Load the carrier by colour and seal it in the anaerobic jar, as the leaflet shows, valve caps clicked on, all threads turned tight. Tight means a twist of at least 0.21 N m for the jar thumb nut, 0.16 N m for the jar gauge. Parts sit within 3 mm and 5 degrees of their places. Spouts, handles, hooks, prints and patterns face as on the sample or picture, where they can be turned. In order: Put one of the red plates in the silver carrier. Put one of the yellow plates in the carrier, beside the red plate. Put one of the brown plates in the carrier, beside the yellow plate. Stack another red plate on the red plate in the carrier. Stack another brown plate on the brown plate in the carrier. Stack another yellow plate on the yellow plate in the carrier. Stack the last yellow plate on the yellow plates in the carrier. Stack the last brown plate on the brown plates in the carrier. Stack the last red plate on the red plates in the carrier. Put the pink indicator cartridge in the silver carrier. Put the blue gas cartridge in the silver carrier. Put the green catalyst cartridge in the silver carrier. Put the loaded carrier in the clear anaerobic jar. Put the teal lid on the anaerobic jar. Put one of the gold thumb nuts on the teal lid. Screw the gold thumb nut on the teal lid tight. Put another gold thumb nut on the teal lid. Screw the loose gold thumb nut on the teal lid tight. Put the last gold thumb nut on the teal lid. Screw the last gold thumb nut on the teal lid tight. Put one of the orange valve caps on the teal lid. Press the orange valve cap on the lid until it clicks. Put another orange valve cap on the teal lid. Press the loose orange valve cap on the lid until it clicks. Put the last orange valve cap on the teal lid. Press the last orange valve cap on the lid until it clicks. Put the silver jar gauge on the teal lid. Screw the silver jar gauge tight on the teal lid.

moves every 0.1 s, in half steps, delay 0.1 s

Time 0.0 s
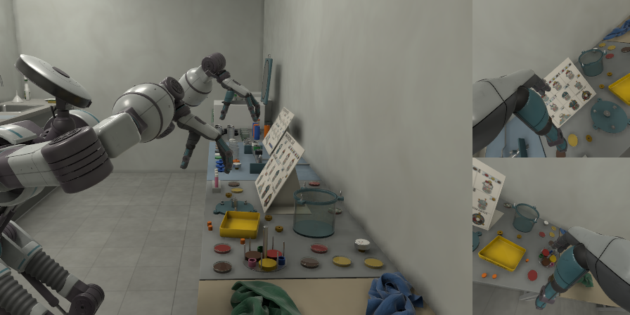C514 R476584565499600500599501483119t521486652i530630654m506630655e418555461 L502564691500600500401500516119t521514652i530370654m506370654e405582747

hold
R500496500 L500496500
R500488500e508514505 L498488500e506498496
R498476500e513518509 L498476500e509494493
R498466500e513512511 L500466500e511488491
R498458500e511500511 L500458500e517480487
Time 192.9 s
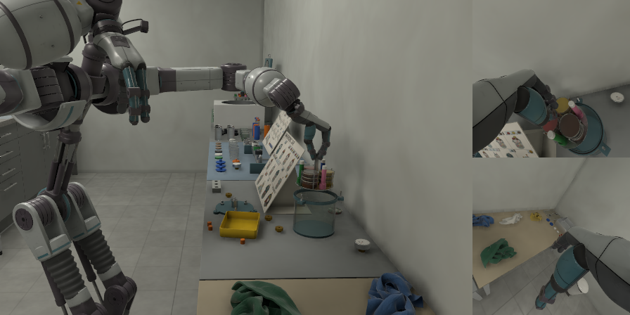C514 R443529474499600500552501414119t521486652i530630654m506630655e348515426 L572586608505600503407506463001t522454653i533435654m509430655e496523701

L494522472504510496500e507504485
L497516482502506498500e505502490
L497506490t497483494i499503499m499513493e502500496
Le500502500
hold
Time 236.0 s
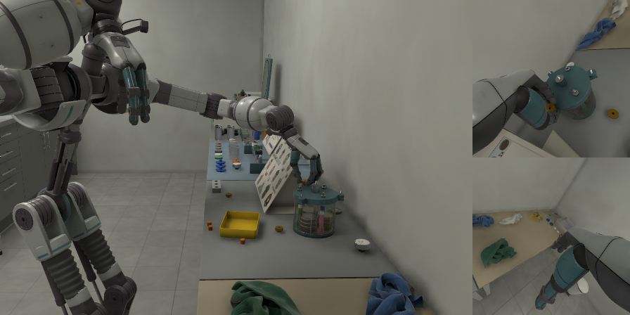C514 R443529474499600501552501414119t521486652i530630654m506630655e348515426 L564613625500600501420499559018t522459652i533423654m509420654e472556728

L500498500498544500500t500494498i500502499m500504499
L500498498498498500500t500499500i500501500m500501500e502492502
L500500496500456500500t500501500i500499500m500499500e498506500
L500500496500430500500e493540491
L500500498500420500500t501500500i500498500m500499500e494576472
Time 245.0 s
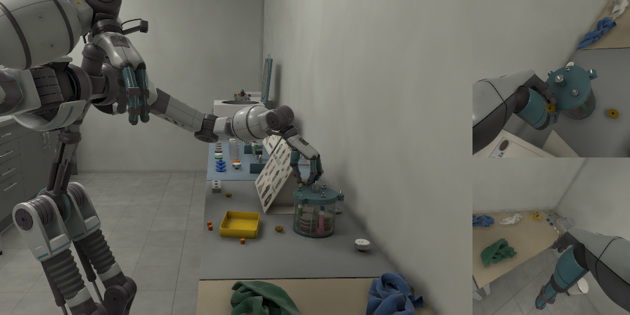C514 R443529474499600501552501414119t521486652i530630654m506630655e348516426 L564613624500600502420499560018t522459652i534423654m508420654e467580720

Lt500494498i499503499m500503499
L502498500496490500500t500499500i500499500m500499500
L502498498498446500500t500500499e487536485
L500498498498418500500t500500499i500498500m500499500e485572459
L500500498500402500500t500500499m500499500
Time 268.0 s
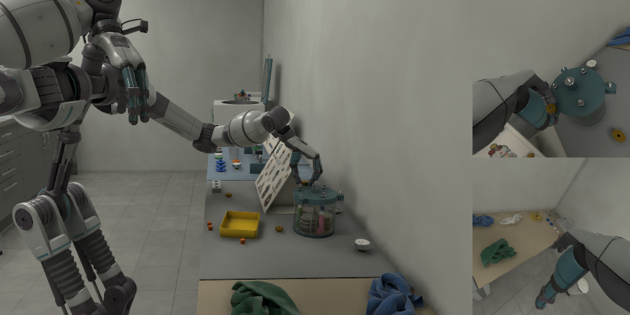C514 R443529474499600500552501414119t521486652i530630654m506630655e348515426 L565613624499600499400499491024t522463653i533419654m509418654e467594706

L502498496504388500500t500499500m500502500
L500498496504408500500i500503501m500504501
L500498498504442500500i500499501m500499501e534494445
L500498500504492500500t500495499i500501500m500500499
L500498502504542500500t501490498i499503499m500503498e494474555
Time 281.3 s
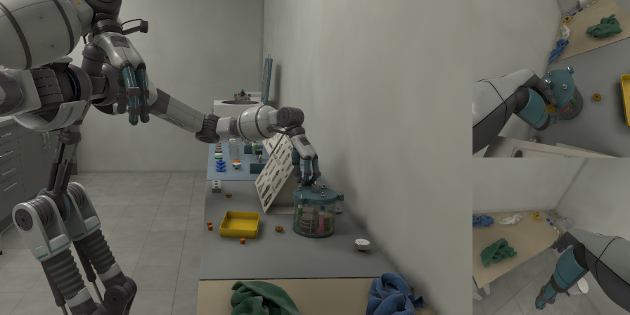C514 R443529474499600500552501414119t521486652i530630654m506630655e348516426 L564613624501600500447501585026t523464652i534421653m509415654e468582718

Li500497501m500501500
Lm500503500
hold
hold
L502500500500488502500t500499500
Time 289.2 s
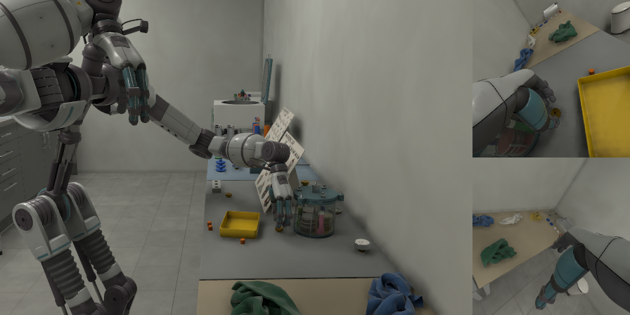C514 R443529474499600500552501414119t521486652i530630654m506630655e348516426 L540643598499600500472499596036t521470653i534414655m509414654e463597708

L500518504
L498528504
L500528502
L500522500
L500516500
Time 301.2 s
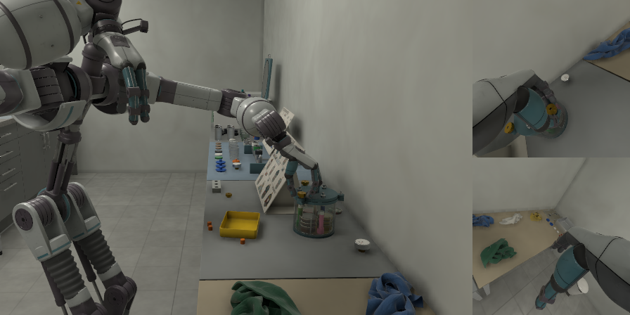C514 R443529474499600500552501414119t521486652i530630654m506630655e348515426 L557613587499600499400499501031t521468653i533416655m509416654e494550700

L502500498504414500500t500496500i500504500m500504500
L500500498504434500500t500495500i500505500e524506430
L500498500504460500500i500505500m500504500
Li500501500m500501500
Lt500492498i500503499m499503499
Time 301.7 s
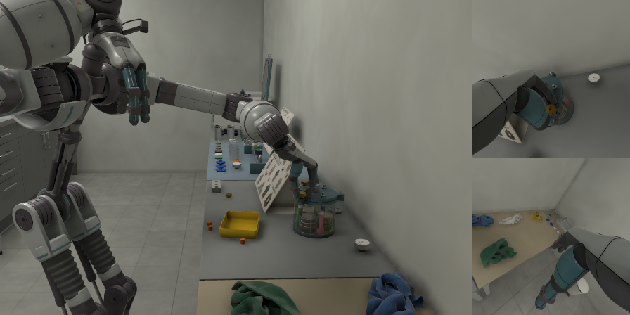C514 R443529474499600500552501414119t521486652i530630654m506630655e348515426 L557613587500600499416500445023t522464653i533421655m509420654e500553682

Lt501487496i499505498m499506498
L500500500500498500500
L500500502500490500500t500496499i500501500m500502499
L500500502500480500500t500502501i500498501m501499500
L500500502500474500500t500503501i500497501m501498500
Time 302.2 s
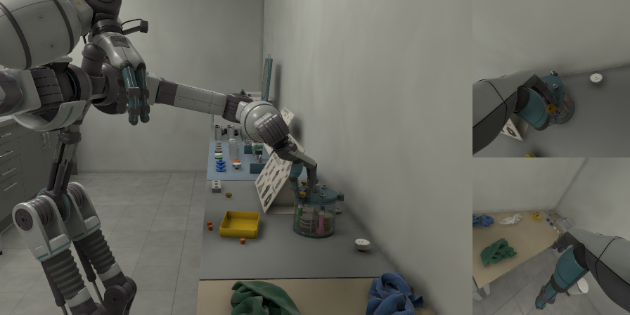C514 R443529474499600500552501414119t521486652i530630654m506630655e348515426 L557613587500600499420500440020t522462653i533423654m509420654e501554680

L500502502500472500500t499500500m500499500
L500502500500496500500t500494499i500501500m500502500
L500502500502530500500t501489497i500504499m499505499e496486528
L500500502502568500500t502486496i500506498m500506498
L498500504500596500500t501489497i500504499e474468596
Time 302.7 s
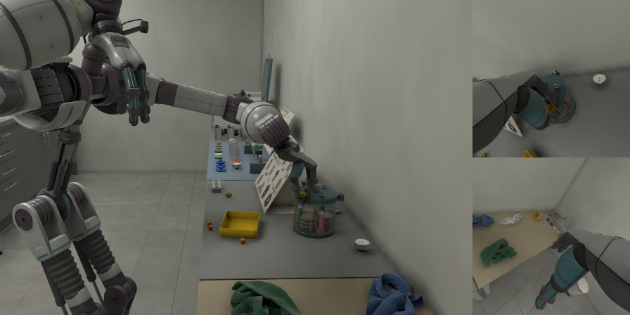C514 R443529474499600501552501414119t521486652i530630654m506630655e348516426 L557613587500600500414500450018t522461653i533424654m509421654e500553683

L498498504498614500500
L498498504498618500500e458468606
L500498502498610500500t499491498m500504499
L500498502498596500500t498493498e471468565
L500500502498586500500i499502499m500503499e482466546
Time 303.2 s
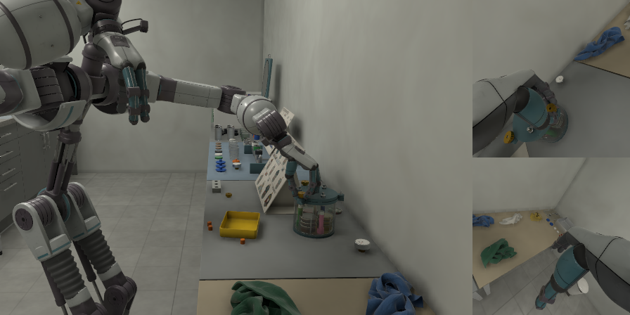C514 R443529474499600501552501414119t521486652i530630654m506630655e348515426 L557613587500600501409499541018t523461653i534423654m509421654e492545705

L500500502498576500500t498495499
L500500502496570502500i500501500m500502499
L500500504498566502500m500503499
L502500504498566502500
L502500502498564500500t499496499e505500490
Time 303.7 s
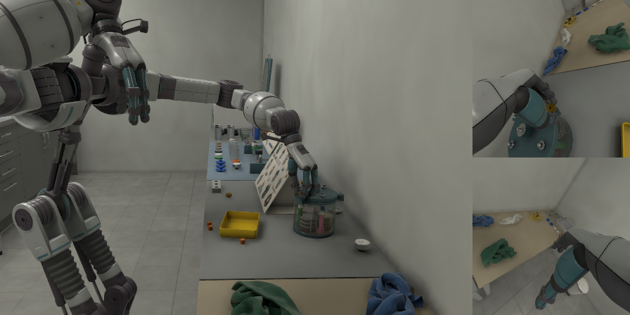C514 R443529474499600500552501414119t521486652i530630654m506630655e348516426 L557613588500600501450499587019t522460653i534422654m509420654e491541708

L502500500498546500500t499498499m500502499
L502498500498504500500t500499500i499500500m500501500
L500500500500464502500t500499500i500499500m500499500
L498500500500442502500t500500499e491512513
L498500498500434500500t500501500i500499500m500498500e489544509
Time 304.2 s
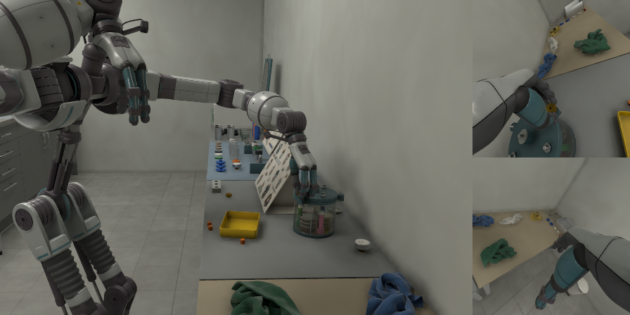C514 R443529474499600500552501414119t521486652i530630654m506630655e348515426 L557613588499600500447499585021t521462653i534421655m509419654e491541708

L500502498500432498500i500499500e488568499
L502500496500422498500t500504500i500496500m500496500e489588483
L502498496500410498500i500496500m500497500e491608461
L500502498500398500500i500497500m500499500e503598438
L500502498500388500500t500502500m500501500
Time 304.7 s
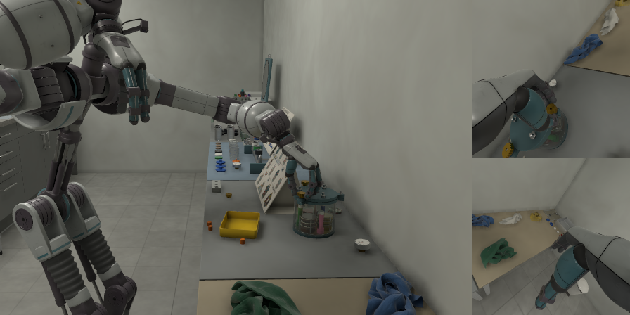C514 R443529474499600500552501414119t521486652i530630654m506630655e348516426 L557613587498600499404499527029t521466653i534417655m509415654e488563702

L502500496502384498500t500500501i500502500m500503500
L500502496504382500500t500497500m500501500e536538381
L500500496504392500500t500499500i500501500m500501500
L500500496504416500500t500497500i500503500m500504500e524518404
L500502498506454502500t500497500i499502500m500501500e518496446
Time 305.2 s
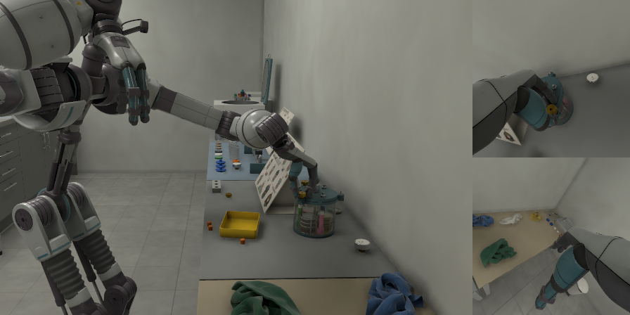C514 R443529474499600500552501414119t521486652i530630654m506630655e348516426 L557613587501600498422499438026t521465653i534419655m509418654e495573678

L498500500504506502500t501492498i499504499m500503499
L498500502504552502500t502487496i499505498m499504498
L498500504502590500500t502486496i499506498m499505498e482468594
L498498504500610500500t500487496m500505498
L498498506500618500500e465460615
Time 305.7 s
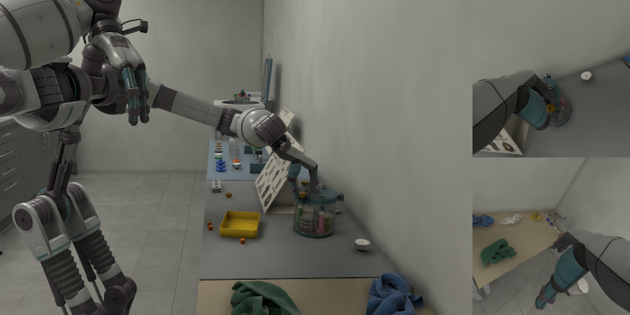C514 R443529474499600501552501414119t521486652i530630654m506630655e348516426 L557613587500600501402500480018t524461652i533423653m508421653e493567690

L498500504498614500500t498488497
L500498504498604500500e472458581
L500498504496594500500e483454560
L502498504498586502500m500505498
L502500504498578502500
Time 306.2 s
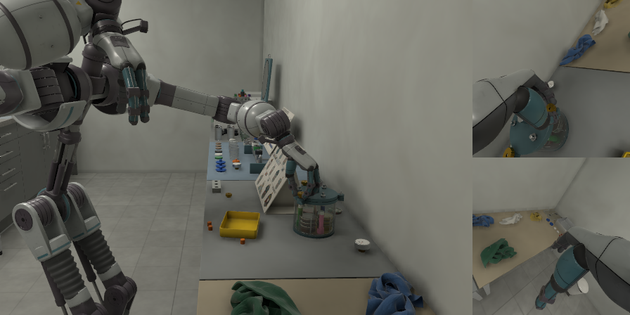C514 R443529474499600501552501414119t521486652i530630654m506630655e348516426 L556613587500600501423499563018t524460653i533423654m509420654e488557707

L502498502498574500500
L502498502496572500500t497490497i500504499
L502498502496566502500
Lt498495498i500502499m500503499
L502498500498490500500t501500500i499500500m500501500e500490502
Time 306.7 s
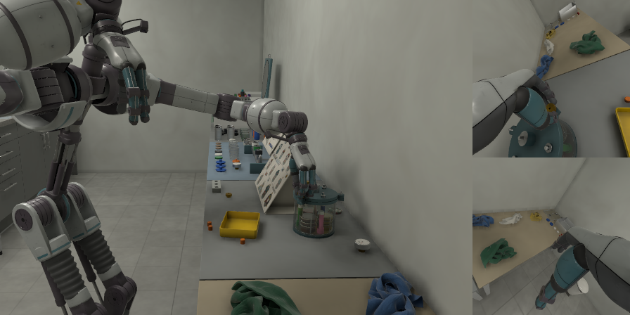C514 R443529474499600500552501414119t521486652i530630654m506630655e348516426 L557613588499600500467500594018t523460653i534423654m509420654e489556707

L502498498500452500500t501500500i499499500m500499500e491502511
L500498498500434500500t501500500e484536505
L498502498500428500500t500501500i500499500m500498500e481572491
L500502498500420500500i500499500e482588477
L502502498500412500500t500502500i500498500m500498500
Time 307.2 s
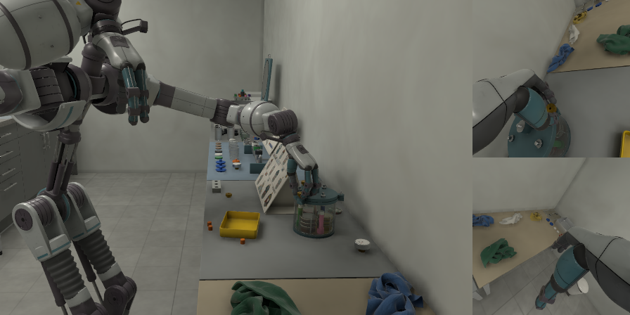C514 R443529474499600501552501414119t521486652i530630654m506630655e348516426 L556613588499600500427499569023t523462653i533421654m509419654e486562707

L502500498500404498500m500499500
L502496498502394498500m500501500
L498500496502386500500t498502501i501499501m500500501
L500502494504384500500t498499500
L502502496504388500500t499494499i500501500m500501500e530534375
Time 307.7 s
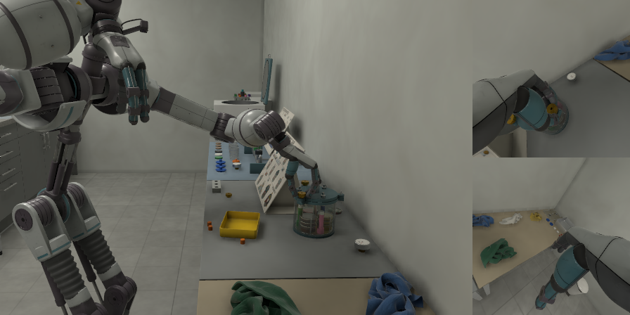C514 R443529474499600500552501414119t521486652i530630654m506630655e348516426 L557613587500600498403499474027t522465653i534418655m509417655e489579687

L500502496504412502500t501488497i499505499m500505498
L500498496504440502500t501484496i499507498m499507497e527480440
L500498498504466500500e541424483
L502496502504504500500i500504499m500505499e534410525
L500498504502542502500t503488497e511436555
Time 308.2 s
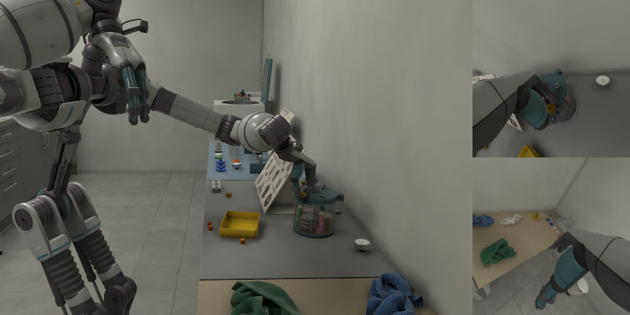C514 R443529474499600500552501414119t521486652i530630654m506630655e348515426 L557613586501600499425500434018t520460652i533423653m508421653e496571676

L500500504502578502500t502487496i499504499
L498498504500602502500i499503499e470480603
L498500504500614502500m500505498
L498500504498616500500t501489497
L500498504498610500500t500489497e467464589
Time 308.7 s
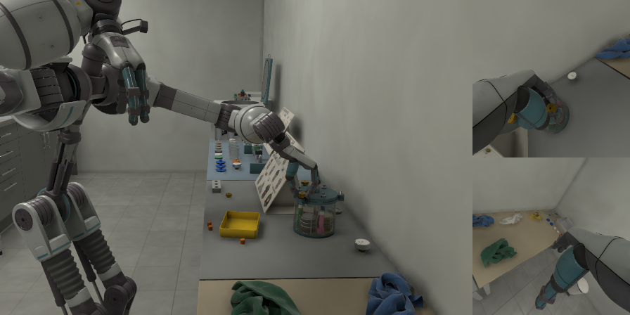C514 R443529474499600501552501415119t521486652i530630654m506630655e348516426 L557613587500600501400500502018t522460652i533423654m509421654e492565693

L500498504498600500500
L500498502498590502500t499489497
L500500502498582502500
L500500502496578500500
L500498502496574500500
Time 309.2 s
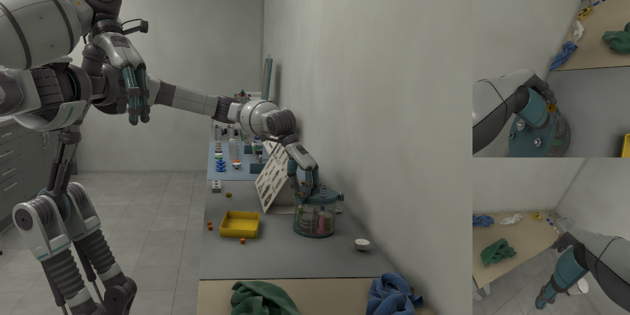C514 R443529474499600501552501414119t521486652i530630654m506630655e348516426 L557613588500600501438499579018t522459652i533422654m509421654e487558708

L500498502498568502500e509490489
L500498500500550502500t499494499i500503500m500504499
L500498498498506500500t500499500i500501500m500501500
L498500498498462500500t500501500i500499500m500499500
L498500500500436500500e485530509
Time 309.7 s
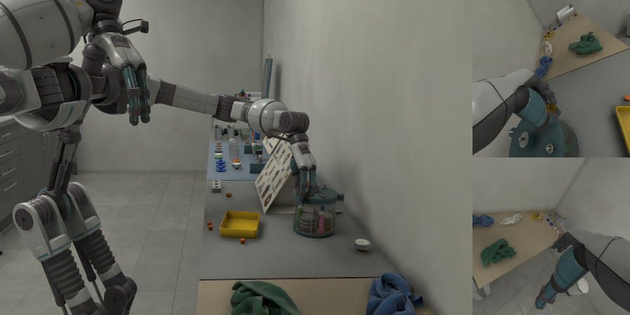C514 R443529474499600501552501415119t521486652i530630654m506630655e348515426 L557613588500600500456500590020t521461653i534422654m509420654e487557708

L498500498500426500500t501500500i500499500e481566493
L500502498500420500500t501501500i500499500m500499500e480592478
L502500498500412500500t501502500i500498500m500498500e489580463
L502500498500404500500t500502499i499498499
L502498498502396498500
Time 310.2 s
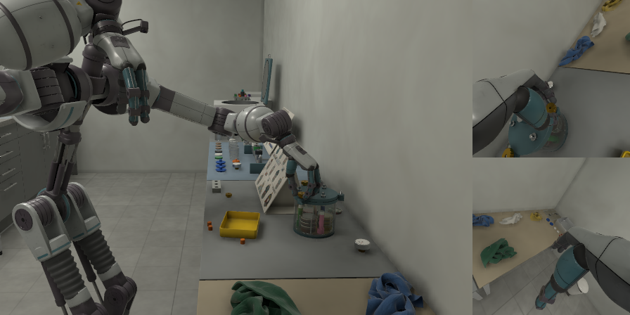C514 R443529474499600500552501414119t521486652i530630654m506630655e348516426 L557613587499600499407499537024t522463653i534419654m509417654e484574701

L500500498502388500500t500501500i500501500m500502500
L500500496502384500500t500502501i501496501m500500501e531538387
L502500496504384500500t500501501i501500501m500502500
L502500496506406500500t500498501i500502501m500504500e525518392
L498502494504434502500t500497500e533474435
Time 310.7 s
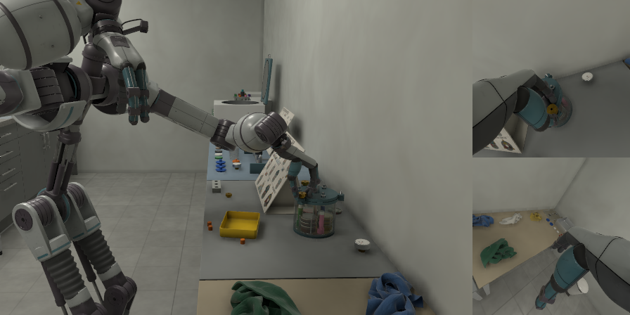C514 R443529474499600500552501414119t521486652i530630654m506630655e348516426 L557613587500600498416499445026t522465653i534418654m509419654e490583676

L500498498504456500500i500504500e546420476
L500498504504474500500t500495499i500502499m500502499e538428495
Lt501490498i499503499m500505498
Lt501486496i499504499m500505498
hold
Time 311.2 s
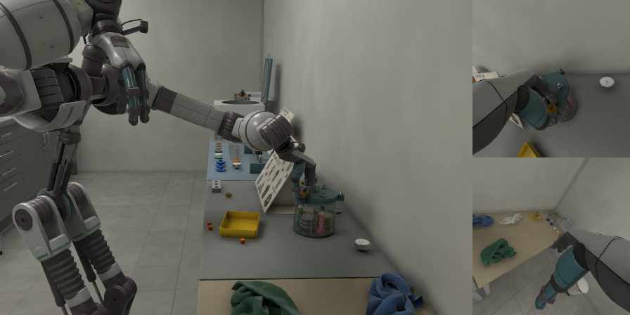C514 R443529474499600500552501414119t521486652i530630654m506630655e348516426 L557613587501600499430500428020t522462653i533422654m509423654e497572673

L502500502500506502500t500489497
L502500502500524502500t500490498
L502500504500548502500t500491498
L500500504500580500500i500502499m500502499e483470586
L500500504500604500500t500492498m500501500
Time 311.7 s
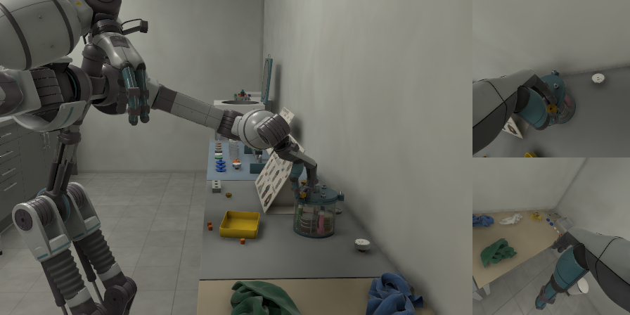C514 R443529474499600501552501414119t521486652i530630654m506630655e348516426 L557613587500600500416500446019t522463653i533422654m509424653e496571678

L498500504500618500500t500493498i500501500
L498502504498618500500e463466607
L498500502496608500500t499494499
L500500502496596500500t499496499e479456566
L500500502498588502500
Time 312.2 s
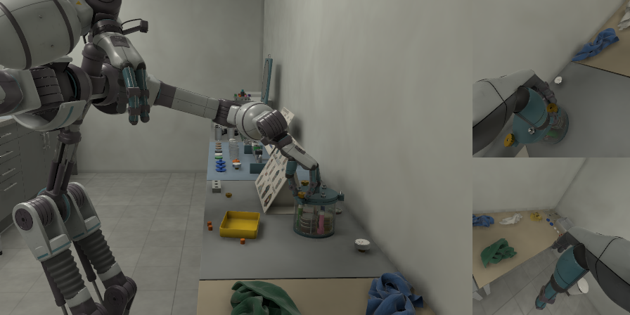C514 R443529474499600501552501414119t521486652i530630654m506630655e348516426 L557613588500600501411499545019t522461653i534420655m509423654e488559705

L498500502498582502500t499497499i500502499m500501500
L498500502498578500500t499498500
L500500500496574500500i499503499
L500500500496570500500t499497499i499504499
L498500500498554502500t500498499i499503499e509496487
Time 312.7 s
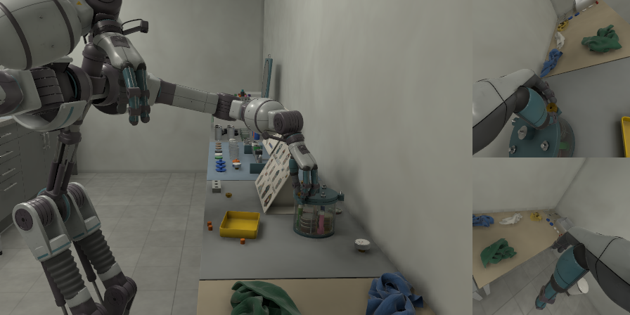C514 R443529474499600500552501414119t521486652i530630654m506630655e348516426 L557613588500600500458500591019t521460653i534420654m509422654e488555708

L498500500500510502500t500499500i500501500m500501500
L498500498500466502500t500501500i500499500m500499500
L496498498498438500500e485528511
L496498498498428498500t501501500i500498500m500499500e478562502
L498500498500422498500t501501500m500499500e479586484
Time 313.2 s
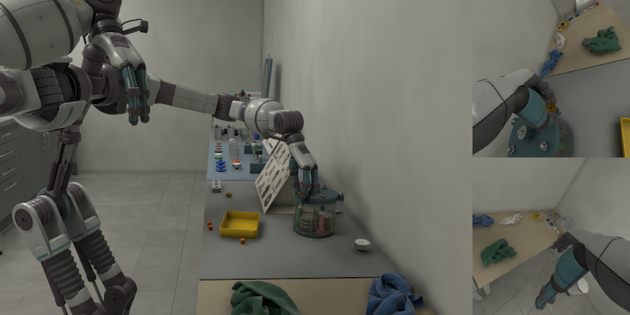C514 R443529474499600501552501414119t521486652i530630654m506630655e348516426 L556613588499600500437499577023t521462653i534418654m509419655e486560708

L502500498500414498500t501504500i500497500m500498499e487580467
L502502498500406500500
L502498498500396498500t500502500i500499500
L502498498502388498500t500501500m500499500
L504498496502382498500e531540391
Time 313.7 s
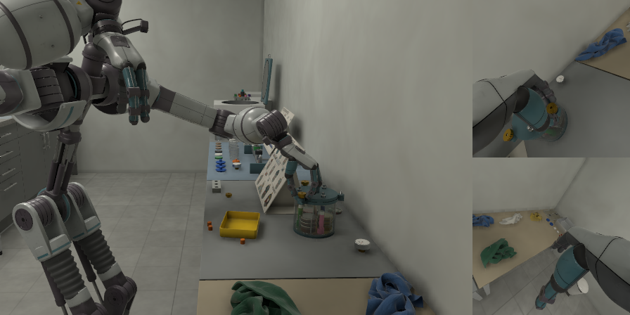C514 R443529474499600500552501414119t521486652i530630654m506630655e348516426 L557613588499600498401499514028t522465653i534416654m509417654e486573700

L504496496504382498500t500496500i500502500m500501500
L502498496504400500500t500499500
L500500496504428500500t500497500i500505500m500504500e524504422
L502498498504452498500t500502500i500505500e537446463
L502496502504486498500t500499500i499500500m500499500e539414509
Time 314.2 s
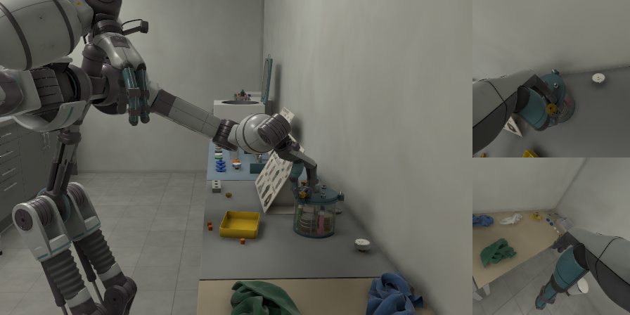C514 R443529474499600500552501414119t521486652i530630654m506630655e348516426 L557613587500600499425499434023t521464653i534420655m509420654e494577674

L502496504502526500500t501493498i499502499m500502499e520428543
L498502502500566502500t501486497i499504499m500504499
L498500502500594500500t501484496i500506498m500507498
L498500506500610500500
L500498506498616500500i499506498
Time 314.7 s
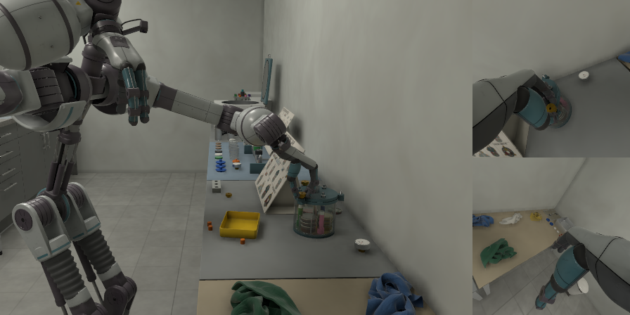C514 R443529474499600501552501414119t521486652i530630654m506630655e348516426 L557613587500600501401500485019t523461653i534421654m509422653e493565692

L500498506496612500500
L500498504496602500500
L500498504496592500500t498488496e478472552
L502498504496584500500
L502498504496578500500
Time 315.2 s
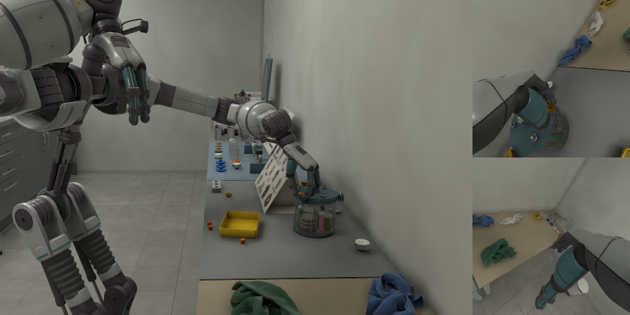C514 R443529474499600501552501414119t521486652i530630654m506630655e348516426 L557613588499600501421499561018t524460652i533421654m509421654e488560706

L502498502498574500500
L502498502498570500500
L502498502498562500500t499490497i499506498
L500498500498524500500t500496499i500503499m500502499e504496496
L500498500498478500500t501500500i500499500m500499500
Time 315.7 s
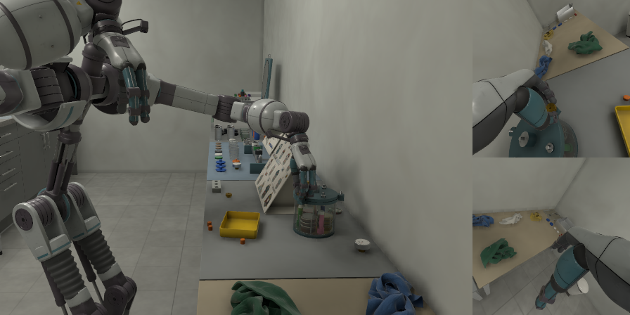C514 R443529474499600500552501414119t521486652i530630654m506630655e348515426 L557613588499600500467500594019t523460652i533421654m509421654e488557706

L500498500500444500500t501500500e487518513
L498498498500428500500t500501500i500499500m500499500e480556502
L500500496500422498500i500499500e479584486
L502500498500414498500t500502500i500498500m500499500e481586469
L500502500500408500500i500499500
